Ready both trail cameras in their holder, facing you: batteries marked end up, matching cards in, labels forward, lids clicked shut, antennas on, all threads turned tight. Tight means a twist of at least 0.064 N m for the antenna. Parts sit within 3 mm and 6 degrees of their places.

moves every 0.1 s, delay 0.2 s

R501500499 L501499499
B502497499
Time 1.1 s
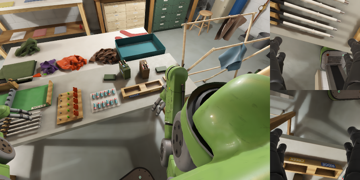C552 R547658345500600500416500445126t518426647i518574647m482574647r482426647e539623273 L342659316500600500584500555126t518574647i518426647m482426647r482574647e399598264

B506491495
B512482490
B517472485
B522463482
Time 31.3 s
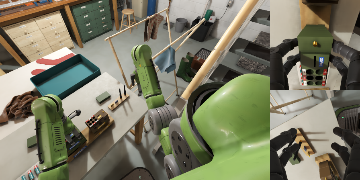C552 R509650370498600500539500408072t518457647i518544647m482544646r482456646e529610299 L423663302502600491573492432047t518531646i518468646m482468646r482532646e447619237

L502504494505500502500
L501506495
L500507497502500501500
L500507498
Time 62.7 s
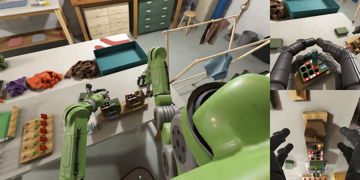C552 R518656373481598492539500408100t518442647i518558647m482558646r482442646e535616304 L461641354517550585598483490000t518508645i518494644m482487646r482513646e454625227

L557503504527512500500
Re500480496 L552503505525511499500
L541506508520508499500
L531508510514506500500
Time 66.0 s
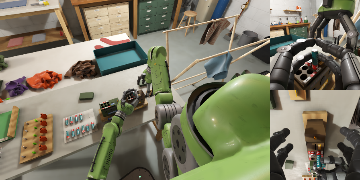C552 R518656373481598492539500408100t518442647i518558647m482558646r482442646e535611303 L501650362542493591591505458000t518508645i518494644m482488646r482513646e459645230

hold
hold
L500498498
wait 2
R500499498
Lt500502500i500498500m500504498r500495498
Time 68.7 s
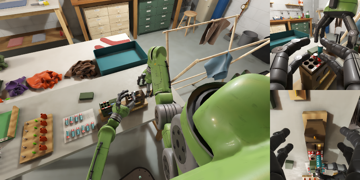C552 R518656373481598492539500408100t518442647i518558647m482558646r482442646e535611303 L493649357539502592592501461019t518517647i518483646m482483647r482518647e457645223

R467521482505500490500 L454492495479491500500
R459530478506500487500 L445490494476489499500
R463532480505500488500 L442489494474487499500
R476524487503500493500 L443490495473487500500
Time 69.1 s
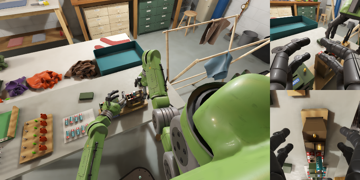C552 R511661370488599495539500408100t518442647i518558647m482558646r482442646e531615298 L478647355529525592596493472019t518517647i518483646m482483647r482518647e455638220

R491511494 L444491496474488500500
L445493495474488500500
L447497494473488500500
L449507490475489500500
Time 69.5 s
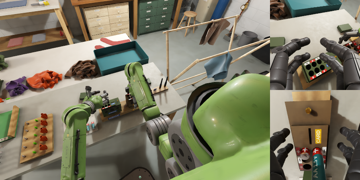C551 R502671365500600500539500408100t518442647i518558647m482558646r482442646e528621294 L452645353513559580599485495019t518517647i518482646m482482647r482518647e454629229

L453519485477490500500
L458528482479491500500
L462533480481492500500
R500499499 L464537480482492500500
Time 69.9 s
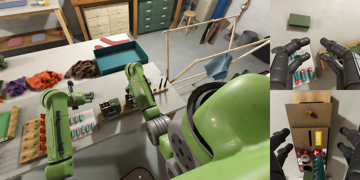C552 R501671365499600500539500408100t518442647i518558647m482558646r482442646e528621293 L429649347502584554598487517019t518517647i518482646m482482647r482518647e447619242

L465537480483492501500
L465537480483493501500
L465537480483493500500
L474527485487494500500
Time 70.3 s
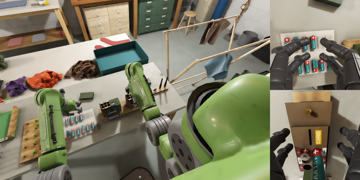C552 R502671365499600500539500408100t518442647i518558647m482558646r482442646e528621293 L412666338497596528595493532019t518517647i518482646m482482647r482518647e441616249

L488511493
hold
L502498498500500501500
hold
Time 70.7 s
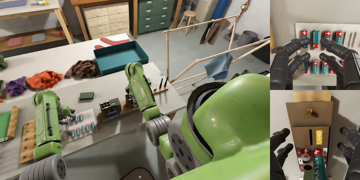C552 R502671364500600500539500408100t518442647i518558647m482558646r482442646e529621293 L401678331497599510592499539019t518517647i518482646m482482647r482518647e436614254

hold
hold
L500500500
L500500500
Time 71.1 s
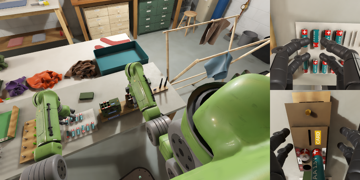C552 R501671365499600500539500408100t518442647i518558647m482558646r482442646e528621293 L401677332496599510592500540019t518517647i518482646m482482647r482518647e436614255

hold
hold
R499504498 L498504507t500496500i500503500m500504500r500496500
R498508498 L495510515t500495500i500504500m500505500r500495500
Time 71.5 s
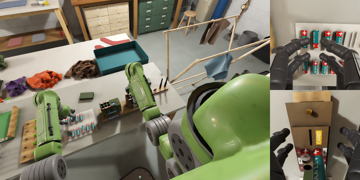C552 R502671365499600500539500408100t518442647i518558647m482558646r482442646e528621293 L401678332496599510592500539019t518517647i518482646m482482647r482518647e436614255

R499509499 L493512517t500495500i500504500m500505500r500495500
R501509500500500499500 L494511515t500496500i500504500m500505500r500495500
R503514499 L497511508t500499500i500502500m500501500r500499500
R503520498 L499510503t500496499i500505499m500506498r500494498
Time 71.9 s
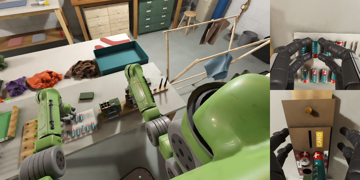C552 R501673365499600500539500408100t518442647i518558647m482558646r482442646e528622293 L399682338496599509592500539010t518512647i518486646m482487647r482513647e434613261

R503525496 L497505507t500499500i500502500m500502500r500498500
R503527496 L495501514t500498499i500502499m500504499r500496499
R503523496 L494501517t500496498i500506498m500508497r500492497
L494501517t500500501i500500501m500501500r500499500
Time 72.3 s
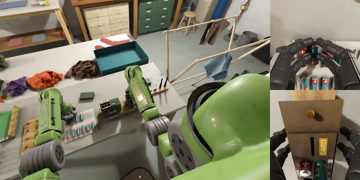C551 R501677367500600501539501408100t518442647i518558647m482558646r482442646e528624295 L398685343496599510592500540004t518510646i518490646m482489647r482511647e432612266

L496500512t500501501
hold
Lt500501500
Lr500498500
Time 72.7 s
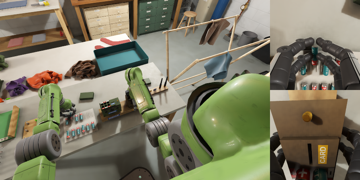C551 R501679366500600502539501408100t518442647i518558647m482558646r482442646e528625294 L395685348496599509592500540003t518509647i518490647m482489647r482511647e429606273

R503514497 Lt500503500i500498500m500499500r500501500
R503520497 Lt500506500i500494500m500495499r500505500
R502525497 Lm500494499r500506499
R502522497
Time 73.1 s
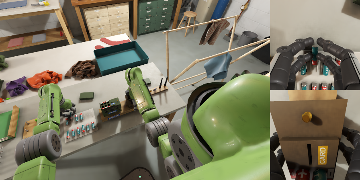C551 R501680367500600502539502408100t518442647i518558647m482558646r482442646e528625294 L395685348496599510592500540006t518511647i518489647m482489647r482511647e429606273

R502513497 L500500502m500498500r500502500
R503492497 L498503505
R503469497 L497505508500499500500
R501450500 L498503505
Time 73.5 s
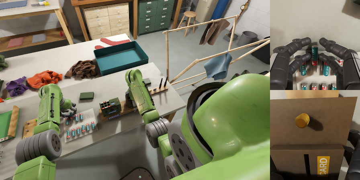C551 R501682366500600501539501408100t518442647i518558647m482558646r482442646e528626294 L395686348496599510592500540015t518516647i518484647m482484646r482517646e429606273

R500446498
R497447500
R492452506
R481473520
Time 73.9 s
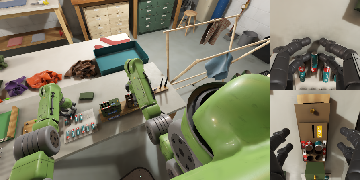C552 R502662365500600500539500408100t518442647i518558647m482558646r482442646e528619293 L394687349496599509592500540016t518516647i518484647m482484646r482516647e428604274

R472494531
R480501523
R493500508
hold
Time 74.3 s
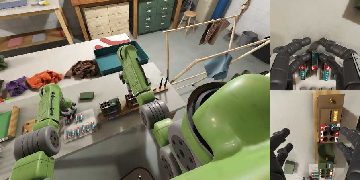C552 R493653375501600499539499408100t518442647i518558647m482558646r482442646e522610305 L394687349496599510592500540016t518516647i518484647m482484646r482516647e427605275

R502498496
hold
hold
L500500498
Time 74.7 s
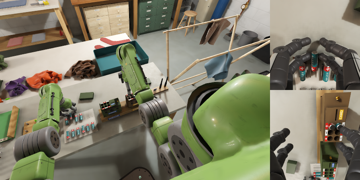C552 R492653375500600500539500408100t518442647i518558647m482558646r482442646e521609306 L394687349496599510592500540016t518516647i518484647m482484646r482516647e428605274

R500502500 L500500497
hold
hold
hold
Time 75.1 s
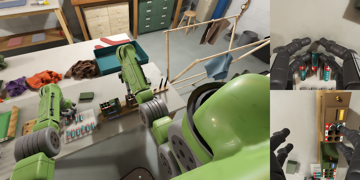C552 R493653375500600500539500408100t518442647i518558647m482558646r482442646e521610306 L394687348496599510592500540016t518516647i518484647m482484646r482516647e428605273

hold
R500505498 L501499498t500496500i500504500m500504500r500495500
R500512498
R500514498
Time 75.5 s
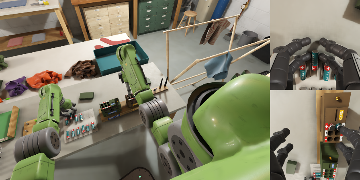C552 R493653375500600500539500408100t518442647i518558647m482558646r482442646e521610306 L394687348496599510592500540015t518516647i518484647m482484646r482516647e428605273

R501514498 Lt500497499i500505498m500504498r500496498
R501519498 Lt500496498i500508497m500509497r500492497
R501523497i500495502 L502496498t500500501i500501500m500504500r500498500
R502522497i500490504 L509477499502501500500t500501501i500498501m500504500
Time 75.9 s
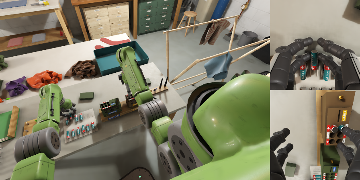C551 R492657376502600499539499408106t518442647i518564644m482558646r482442646e521612307 L395687349496599510592500540006t518511646i518489646m482485647r482513647e428605274

R502516496i500484507 L517457500506502500500t500502501m500504500
R503497496504500504500i500478508 L529452500511504500500r500497499
R506480495505500505500i500475508e506508489 L539456500515507499500m500504499e523517466
R523481495503501509500i500479505 L543457499516508499500m500505498r500496498e522517467
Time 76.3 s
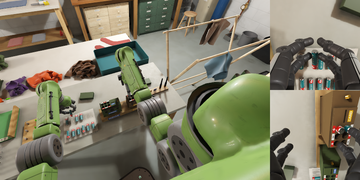C552 R492658376504600495540494408113t518442647i518571642m482558646r482442646e520610309 L399675349496598517592498538006t518511647i518489646m482487648r482514648e431607269

R541492492499501513500i500498500 L544457499516507500500
R551505490497500514500i500507498 L544458499516507500500r500495498
R550510491496500513500 L545460500517508499500m500505498
R529506495 L546465502519509499500r500494498
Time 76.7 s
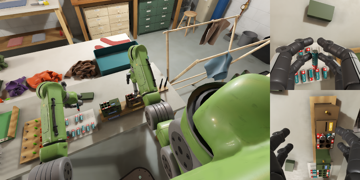C552 R504654373490599495540500408092t518442647i518550649m482558646r482442646e527612304 L418657349498591540596490526006t518511647i518489646m482487647r482514647e442614253

R508502499499500502500i500503499 L548472503521510499500
L551483504524511499500m500506498r500493498
R498499499 L554492505527512499500
L555499506528512499500
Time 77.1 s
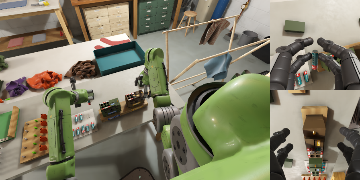C552 R514657372480598492540500408099t518442647i518557647m482558646r482442646e534615302 L438642352506575565598484509006t518511647i518489646m482487647r482514647e448619241

Re500493499 L556502506528512499500m500506497r500493497
L556503506529513499500r500492497
L555503506529513499500m500507497
R499499499 L552504507527512499500r500492497
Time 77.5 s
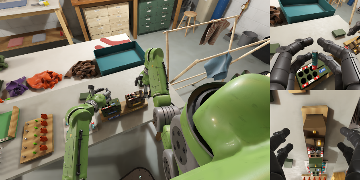C552 R514657372481598492540500408100t518442647i518558646m482558646r482442646e534613302 L463642356520544587598485485007t518511647i518489646m482487647r482513647e454630227

L548504507526511499500
L540506509521508499500
L532509512516506499500m500508497r500491497
L528509512513505500500
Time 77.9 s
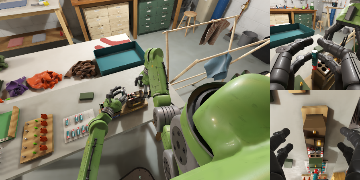C552 R514657372481598492540500408100t518442647i518558646m482558646r482442646e534613302 L486643360536508593593494464007t518511647i518489646m482487647r482513647e456639224

L516504508508503500500
Lm500509497
Lr500491496
L499500497
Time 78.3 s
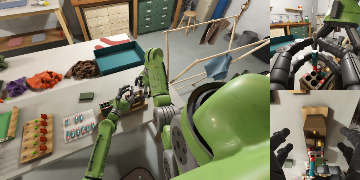C552 R514657371481598492540500408100t518442647i518558646m482558646r482442646e534613301 L496645364541494591591500459007t518511647i518489646m482487647r482513647e458644230

hold
Lm500510496r500491496
hold
Lr500490496
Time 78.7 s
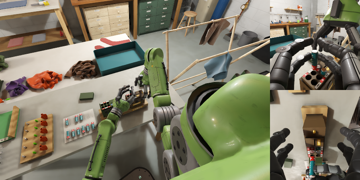C552 R514656372481598492540500408100t518442647i518558646m482558646r482442646e534613302 L495645364542494591591500458007t518511647i518489646m482487647r482512647e458644231

R500498499 L499499500m500511496
R500498499
hold
hold
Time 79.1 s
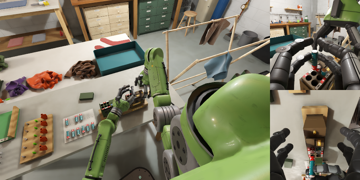C552 R514656372481598492540500408100t518442647i518558646m482558646r482442646e534613302 L495645365542494591591500458007t518511647i518489646m482487647r482512646e458644231

L500502499m500511496
L500504499m500512496
L499505498499500501500r500489496
L499506498
L499505498
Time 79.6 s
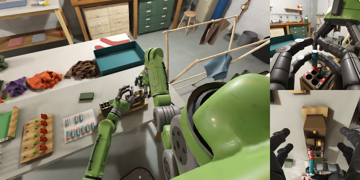C552 R514656372481598492540500408100t518442647i518558646m482558646r482442646e534613302 L495646365542494591591500458007t518511647i518489646m482487647r482512646e458644231

L500503499r500488496
L500503499
L500502498m500512495
hold
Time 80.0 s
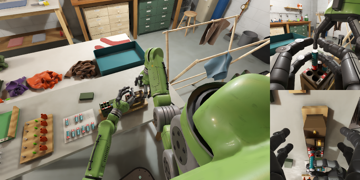C552 R514656372481598492540500408100t518442647i518558646m482558646r482442646e534613302 L495649365542495591591500458007t518511647i518489646m482488647r482513647e458644231

Lm500513495
Lr500487495
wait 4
L499499498
Lm500514494
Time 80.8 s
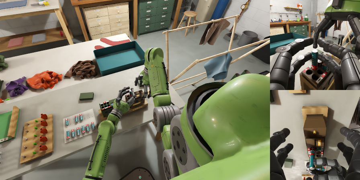C552 R514656372481598492540500408100t518442647i518558646m482558646r482442646e534613302 L495650365542495591591500458007t518511647i518489646m482488647r482512647e458644231

Lr500486494
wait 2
Lt500506500i500494500m500508495r500492495
Lm500507495r500493495
Lm500506495r500494495
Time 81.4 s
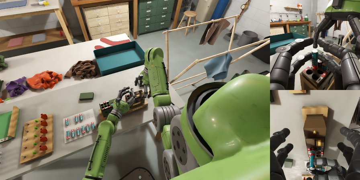C552 R514656372481598492540500408100t518442647i518558646m482558646r482442646e534613302 L495650364542495591591500458007t518511647i518489646m482488647r482512647e458645231

Li500497500m500505496r500495496
Lm500504497r500496497
Lm500503498r500496498
Lm500502499r500497499
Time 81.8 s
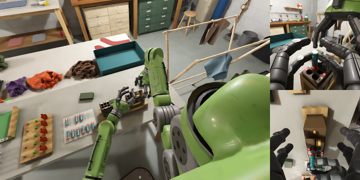C552 R514656372481598492540500408100t518442647i518558646m482558646r482442646e534613302 L495650364542495591591500458018t518517647i518483646m482487645r482513645e458645231

Lr500498500
Lm500501500
Lm500500501r500499500
Lm500499501r500500501
Lm500499501
L497499494m500499501r500501501
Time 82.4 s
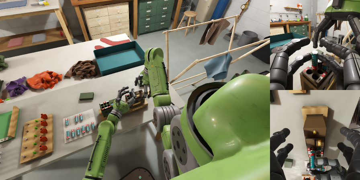C552 R514656372481598492540500408100t518442647i518558646m482558646r482442646e534613302 L495650364542495591591500458019t518517647i518482646m482486645r482514645e458645231

L491498486499499500500m500498501r500502501
L484497483495498500500m500498501r500503501
L477494487490496500500m500498501
L472494492487494500500
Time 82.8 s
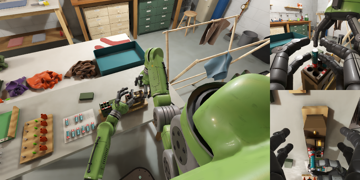C552 R514657372481598492540500408100t518442647i518558646m482558646r482442646e534613302 L493650362541496591591500459019t518517647i518482646m482485646r482515646e457645228

R497501498500500499500 L470494494486494500500m500499500
R480512492503500494500 L462494494481492500500
R461525485505500488500 L452492493475489500500
R457532483506499487500 L445491492473487500500
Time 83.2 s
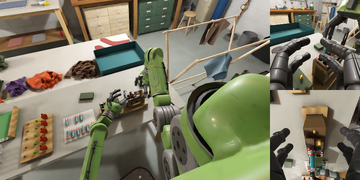C551 R514657372481598492540500408100t518442647i518558646m482558646r482442646e534613302 L482648358535513593594493466019t518517647i518482646m482483647r482517647e456641223

R464532486505499490500 L444490492473487500500
R479521491503500494500 L446491493473488501500
L448492493473488501500
L451499492472488501500
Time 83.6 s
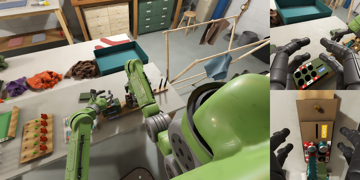C551 R498670366499600499540500409100t518442647i518558646m482558646r482442646e527621296 L459646355519548586598484487019t518517647i518482646m482483646r482517647e454633226

L454507490472488501500
L460521487474489500500
L466534485475490500500
L471542483476490500500
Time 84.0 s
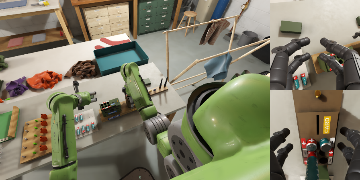C552 R496672365500600500540500408100t518442647i518558646m482558646r482442646e526622295 L436647350505579561598485512019t518517647i518482646m482483646r482517647e449622240

L473545483478490501500
L475547483479491501500
R500500499 L477543484480491501500
L485527489487494501500
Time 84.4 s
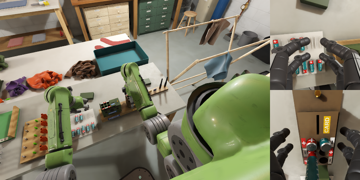C552 R497671365500600500540500408100t518442647i518558646m482558646r482442646e526622295 L422666342498596529595492531019t518517647i518482646m482483646r482517647e445617250

R500499499 L495509495
L500500498499500500500
hold
hold
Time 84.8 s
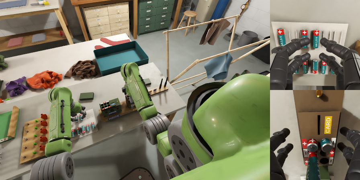C552 R497672365500600500540500408100t518442647i518558646m482558646r482442646e526622294 L415678337496599509592500540019t518517647i518482646m482483646r482517647e441615257

hold
hold
L500500500
L500500500
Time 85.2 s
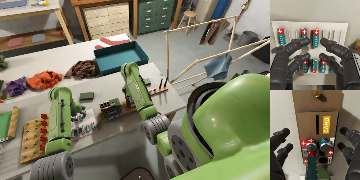C552 R497671365500600500540500408100t518442647i518558646m482558646r482442646e526622295 L415678337496600509592500540019t518517647i518482646m482483646r482517647e441615258

hold
hold
R500503497 L498504507501500500500t500498500i500502500m500502500r500497500
R499507496 L495509515t500495500i500505500m500505500r500495500
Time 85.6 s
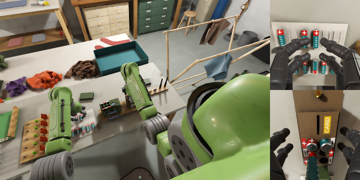C552 R497672365500600500540500408100t518442647i518558646m482558646r482442646e526622295 L415678338496600509592500540019t518517647i518482646m482483646r482517647e441614258

R500509499 L493511517r500494500
R501509502 L494511514t500495500i500505500m500505500r500495500
R501513500 L497511508t500499500i500501500m500501500r500498500
R501518498 L498509504t500496498i500506497m500507497r500493497
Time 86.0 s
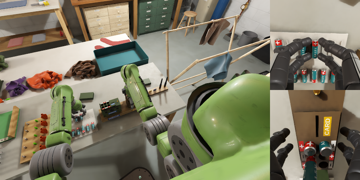C552 R496674365500600500540500408100t518442647i518558646m482558646r482442646e526623294 L413683344496599509592500540010t518513647i518486646m482487647r482513647e439613264

R501523497 L497505507t500499500i500502500m500502500r500499500
R501523498 L494501513t500498499i500503499m500503499r500496498
R501517499 L493501517t500496499i500506498m500507498r500492497
R501511499 L493501517m500507497
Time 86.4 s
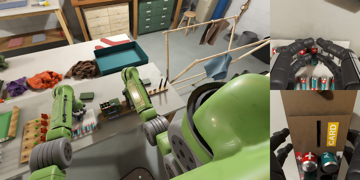C551 R496679366500600501540501408100t518442647i518558646m482558646r482442646e526625295 L411686348496599510592500540004t518510646i518490645m482489646r482510646e437612269

L496500510
hold
Lt500501500i500499500m500503499r500497499
L500501499
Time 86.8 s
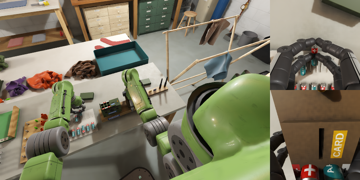C552 R496682366500600501540501408100t518442647i518558646m482558646r482442646e526627294 L409686353496599509592500540000t518507645i518494644m482490645r482508645e435606276

R500505498
Lt500497499i500503499m500506498r500494498
Lt500497499
hold
hold
